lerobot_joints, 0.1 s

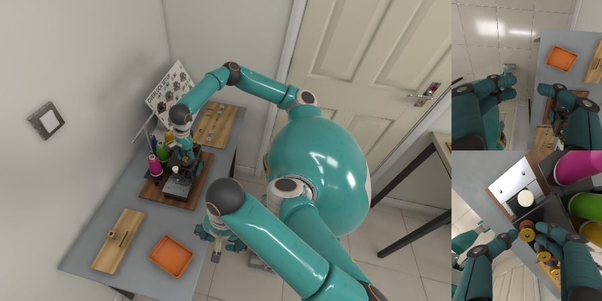R joints 136 28 -88 78 110 -84 104, 492 90 184, 1 0 -100, 89 -45 1, 28, tips 0 -23 145, 12 22 147, -12 22 147. L joints 104 145 -47 130 -47 103 27, 233 412 313, 1 0 -100, 100 8 1, 30, tips 0 24 129, 12 -23 131, -12 -23 131. Torso joints 368. Base. Camera 179 618 918, 17 -64 -75, -95 -30 4
{"right_j1.pos": 136.1, "right_j2.pos": 28.0, "right_j3.pos": -88.1, "right_j4.pos": 77.9, "right_j5.pos": 110.4, "right_j6.pos": -84.0, "right_j7.pos": 103.8, "right_grip.pos": 22, "right_thumb_x.pos": 0.0, "right_thumb_y.pos": -22.6, "right_thumb_z.pos": 145.2, "right_index_x.pos": 11.5, "right_index_y.pos": 22.2, "right_index_z.pos": 146.6, "right_middle_x.pos": -11.5, "right_middle_y.pos": 22.0, "right_middle_z.pos": 146.8, "left_j1.pos": 103.6, "left_j2.pos": 144.9, "left_j3.pos": -47.1, "left_j4.pos": 130.0, "left_j5.pos": -47.2, "left_j6.pos": 102.6, "left_j7.pos": 26.6, "left_grip.pos": 24, "left_thumb_x.pos": 0.0, "left_thumb_y.pos": 24.3, "left_thumb_z.pos": 129.5, "left_index_x.pos": 11.5, "left_index_y.pos": -22.6, "left_index_z.pos": 130.8, "left_middle_x.pos": -11.5, "left_middle_y.pos": -22.6, "left_middle_z.pos": 130.8, "t1.pos": 368.2, "forward.pos": 0.0, "left.pos": 0.0, "turn_left.pos": 0.0}

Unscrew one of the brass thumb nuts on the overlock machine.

{"right_j1.pos": 137.7, "right_j2.pos": 27.9, "right_j3.pos": -90.3, "right_j4.pos": 77.9, "right_j5.pos": 112.0, "right_j6.pos": -82.4, "right_j7.pos": 130.5, "right_grip.pos": 22, "right_thumb_x.pos": 0.0, "right_thumb_y.pos": -21.9, "right_thumb_z.pos": 145.2, "right_index_x.pos": 11.5, "right_index_y.pos": 21.9, "right_index_z.pos": 146.5, "right_middle_x.pos": -11.5, "right_middle_y.pos": 21.7, "right_middle_z.pos": 146.7, "left_j1.pos": 103.5, "left_j2.pos": 144.8, "left_j3.pos": -47.2, "left_j4.pos": 130.1, "left_j5.pos": -47.2, "left_j6.pos": 102.5, "left_j7.pos": 26.7, "left_grip.pos": 23, "left_thumb_x.pos": 0.0, "left_thumb_y.pos": 24.1, "left_thumb_z.pos": 129.4, "left_index_x.pos": 11.5, "left_index_y.pos": -22.5, "left_index_z.pos": 130.9, "left_middle_x.pos": -11.5, "left_middle_y.pos": -22.5, "left_middle_z.pos": 130.9, "t1.pos": 368.7, "forward.pos": 0.0, "left.pos": 0.0, "turn_left.pos": 0.0}
